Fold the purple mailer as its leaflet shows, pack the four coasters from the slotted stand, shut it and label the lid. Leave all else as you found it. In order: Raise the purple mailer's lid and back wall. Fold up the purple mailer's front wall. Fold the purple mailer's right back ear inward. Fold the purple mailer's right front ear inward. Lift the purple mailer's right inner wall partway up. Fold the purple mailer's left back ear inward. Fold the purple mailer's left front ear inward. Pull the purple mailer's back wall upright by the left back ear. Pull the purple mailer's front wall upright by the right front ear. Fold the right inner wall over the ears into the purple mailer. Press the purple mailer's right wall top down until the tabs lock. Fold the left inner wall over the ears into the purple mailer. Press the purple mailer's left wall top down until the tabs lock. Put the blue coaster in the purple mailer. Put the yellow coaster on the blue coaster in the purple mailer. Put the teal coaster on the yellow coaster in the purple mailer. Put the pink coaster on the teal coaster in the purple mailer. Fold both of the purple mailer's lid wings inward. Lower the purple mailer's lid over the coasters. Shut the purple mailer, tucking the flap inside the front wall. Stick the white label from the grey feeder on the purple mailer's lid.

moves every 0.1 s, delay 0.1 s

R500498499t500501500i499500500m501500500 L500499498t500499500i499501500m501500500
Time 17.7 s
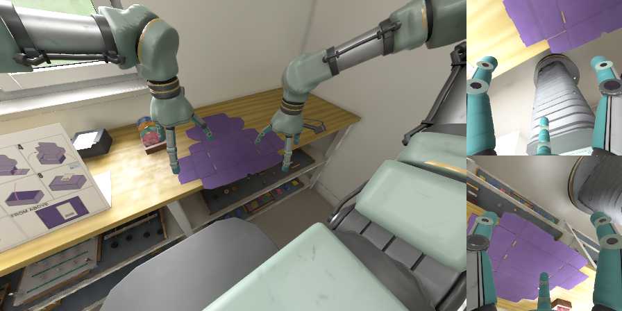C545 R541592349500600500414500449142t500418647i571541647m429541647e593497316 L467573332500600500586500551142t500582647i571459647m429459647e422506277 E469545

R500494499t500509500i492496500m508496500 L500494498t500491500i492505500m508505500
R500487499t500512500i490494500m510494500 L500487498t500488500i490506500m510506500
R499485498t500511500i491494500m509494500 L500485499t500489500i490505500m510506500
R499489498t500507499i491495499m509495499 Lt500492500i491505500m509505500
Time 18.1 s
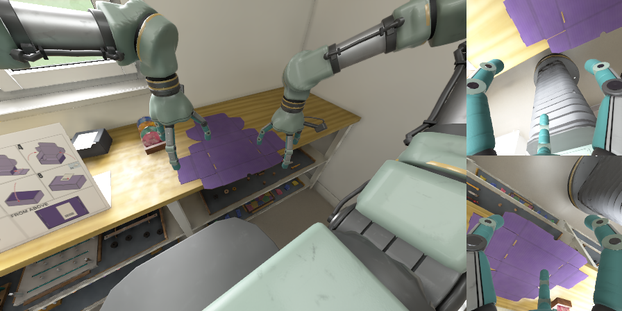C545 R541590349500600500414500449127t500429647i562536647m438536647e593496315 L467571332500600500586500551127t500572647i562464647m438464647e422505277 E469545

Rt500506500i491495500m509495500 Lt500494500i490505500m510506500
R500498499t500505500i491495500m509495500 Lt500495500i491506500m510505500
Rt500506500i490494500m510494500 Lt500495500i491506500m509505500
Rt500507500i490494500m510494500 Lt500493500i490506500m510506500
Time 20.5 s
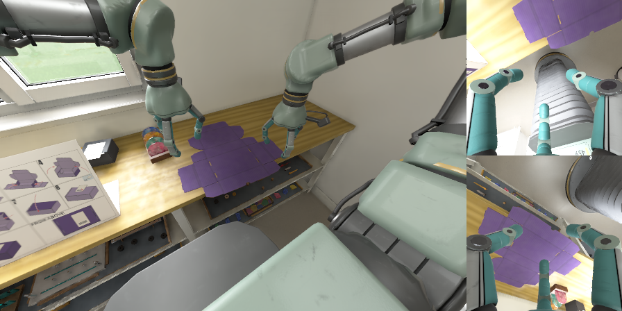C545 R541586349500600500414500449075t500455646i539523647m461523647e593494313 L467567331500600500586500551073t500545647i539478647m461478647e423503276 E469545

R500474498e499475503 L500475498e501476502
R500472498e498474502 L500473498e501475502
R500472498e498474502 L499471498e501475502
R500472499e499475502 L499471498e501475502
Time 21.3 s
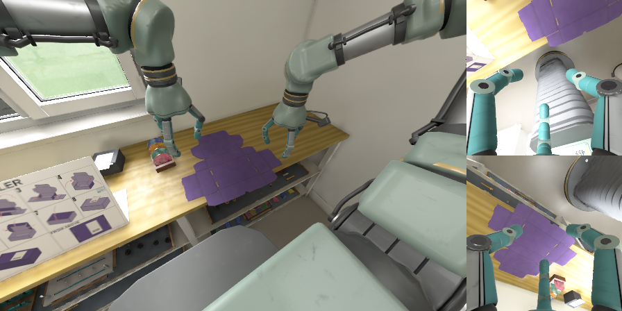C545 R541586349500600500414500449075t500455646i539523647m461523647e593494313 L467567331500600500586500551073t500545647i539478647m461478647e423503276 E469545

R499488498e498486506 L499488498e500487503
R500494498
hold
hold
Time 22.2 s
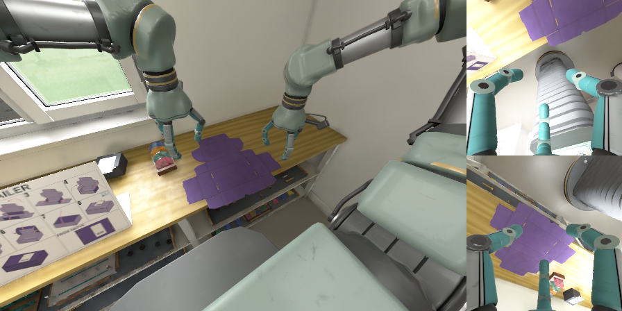C545 R542588348500600500414500449075t500455646i539523647m461523647e593495314 L467569331500600500586500551073t500545647i539478647m461478647e423504276 E469545

B503487500
B505480500
B506473500
B507467500
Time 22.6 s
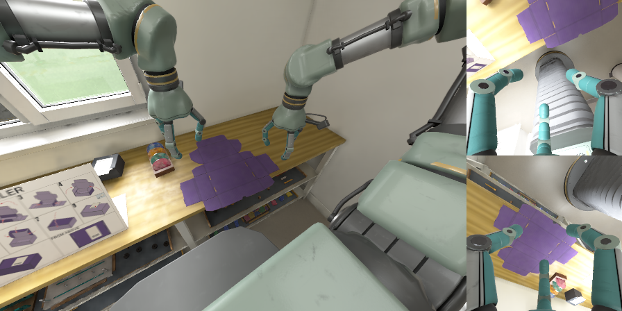C545 R542588349500600500414500449075t500455646i539523647m461523647e594495315 L467569332500600500586500551073t500545647i539478647m461478647e424504277 E469545

B508462500
B509457500
B510453500
L500498498 B512448500
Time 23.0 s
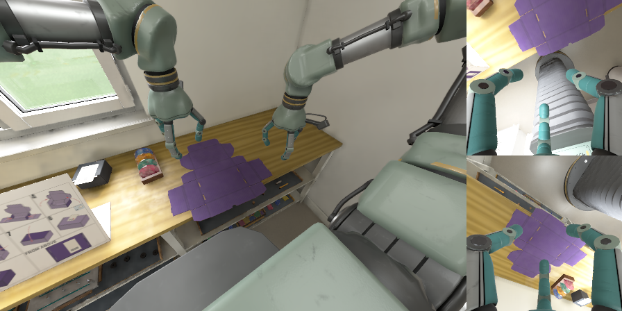C545 R542588349500600500414500449075t500455646i539523647m461523647e594495314 L467569332500600500586500551073t500545647i539478647m461478647e423504277 E469545

B512445500
B513442501
B513440501
B514438500
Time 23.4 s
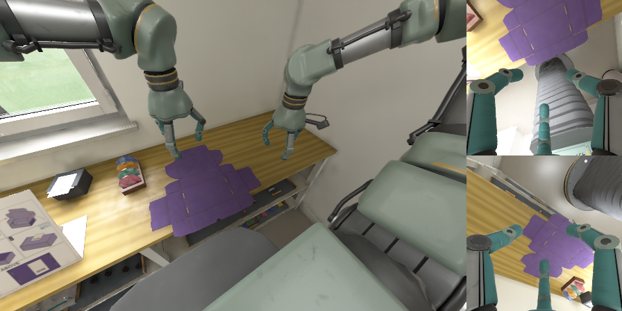C545 R542588349500600500414500449075t500455646i539523647m461523647e593495314 L467569331500600500586500551073t500545647i539478647m461478647e423504276 E469545

B513438500
B513438500
B513439500
B513440500
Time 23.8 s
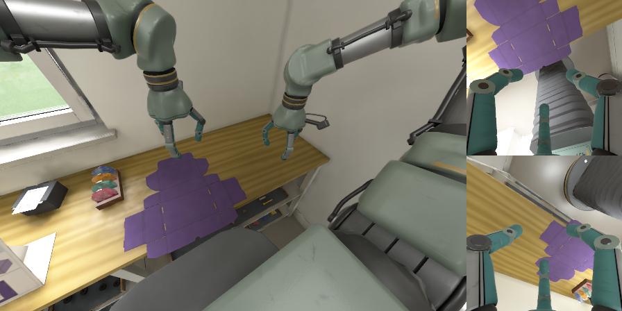C545 R541588348500600500414500449075t500455646i539523647m461523647e593495313 L467569331500600500586500551073t500545647i539478647m461478647e422504276 E469545

B513443500
B512446500
B511449500
B510453501
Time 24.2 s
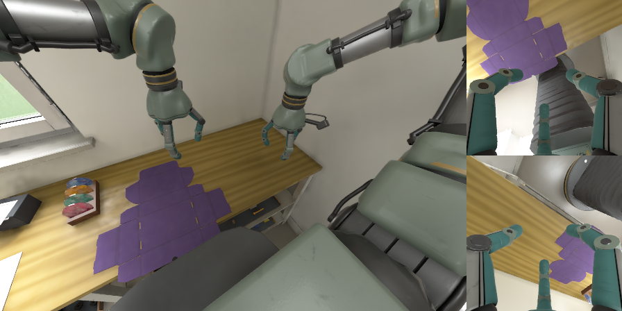C545 R541588348500600500414499449075t500455646i539523647m461523647e592495313 L466569331500600500586500551073t500545647i539478647m461478647e422503275 E469545

B509459501
B508464500
B507470500
B505476500
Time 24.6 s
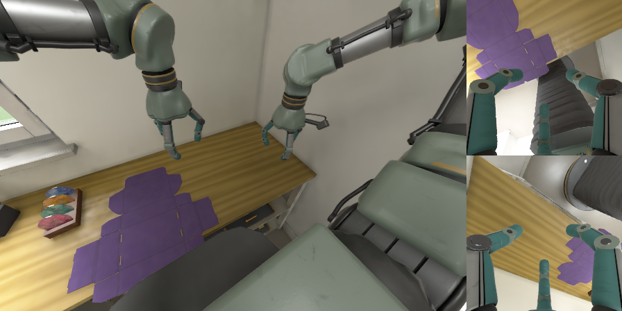C545 R541588348500600500414499449075t500455646i539523647m461523647e592495313 L466569331500600500586500551073t500545647i539478647m461478647e421503275 E469545

B504483500
B502489500
hold
hold
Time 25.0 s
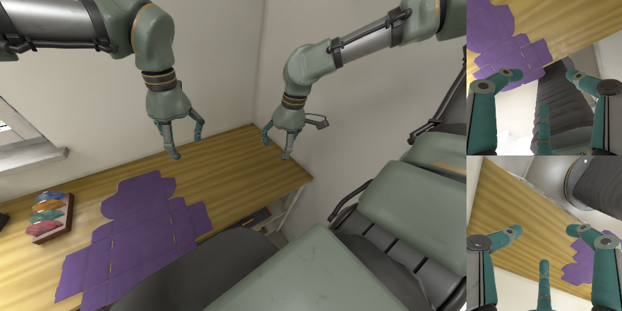C545 R541588348500600500414499449075t500455646i539523647m461523647e592494312 L466569331500600500586500551073t500545647i539478647m461478647e421503275 E469545

hold
hold
hold
hold
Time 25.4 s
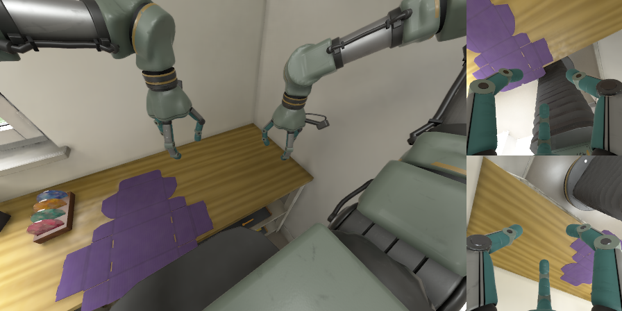C545 R542588349500600500414500449075t500455646i539523647m461523647e593495314 L467569331500600500586500551073t500545647i539478647m461478647e423504276 E469545

hold
hold
hold
hold
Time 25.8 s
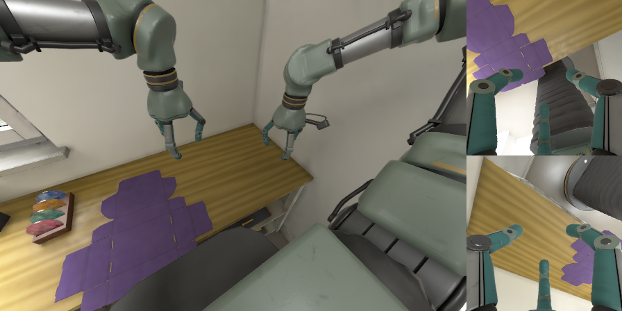C545 R541588348500600500414500449075t500455646i539523647m461523647e593495313 L467569331500600500586500551073t500545647i539478647m461478647e422504276 E469545

hold
hold
hold
E508503
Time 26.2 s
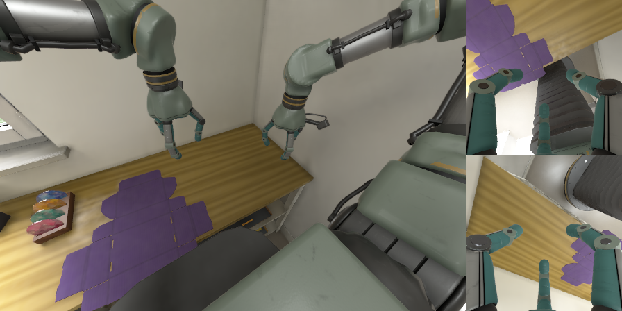C545 R541588348500600500414500449075t500455646i539523647m461523647e593495313 L467569331500600500586500551073t500545647i539478647m461478647e423504276 E469545

E531510
E565520
E598530
E621537
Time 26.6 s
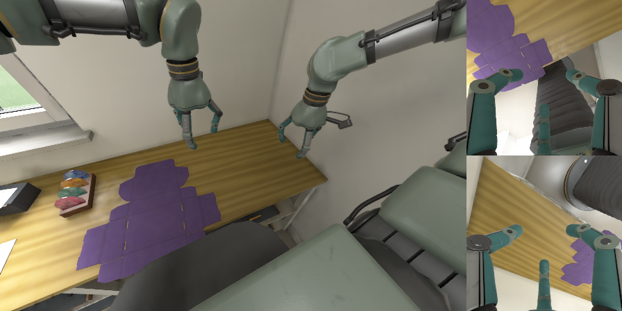C549 R565587338500600500405500468075t500455646i539523647m461523647e608494293 L489568337500600500595500532073t500545647i539478647m461478647e434502292 E481549

E628540
E617536
E589528
E553516
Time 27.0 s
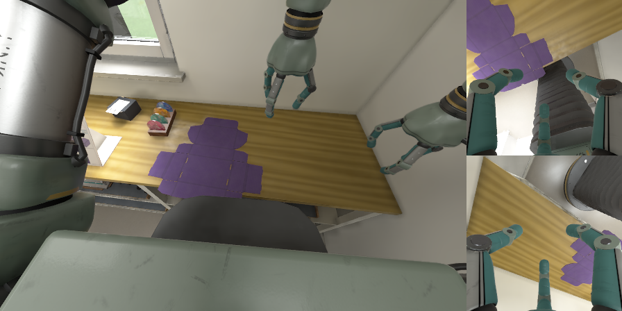C558 R609584297500600500401500517075t500455646i539523647m461523647e625491237 L541565333500600500599500483073t500545647i539478647m461478647e471500320 E510558

hold
hold
hold
hold
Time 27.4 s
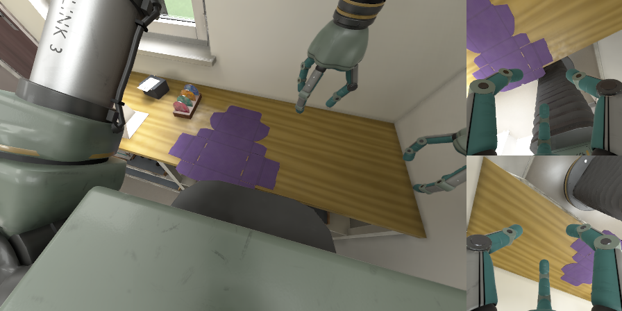C559 R614584288500600500403500526075t500455646i539523647m461523647e625491226 L549565329500600500597500474073t500545647i539478647m461478647e479499322 E515559

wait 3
L498499498
L498500497498501499500
L499501495496501499500
L499502492494502498500
L500503489492502497500
L500504487491503496500e497508507
